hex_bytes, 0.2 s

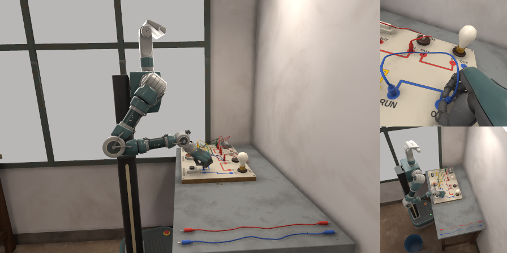R 65 479 1126, 5 94 35, 99 0 -12, 0, tips 18 35 106, 19 56 107, 7 45 63, -10 43 56, -22 42 51. Base. Camera 1323, 0 22 98, 100 2 0

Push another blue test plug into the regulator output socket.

80D800803800800800FE6800800800800800800800800800800800800800800800800800800
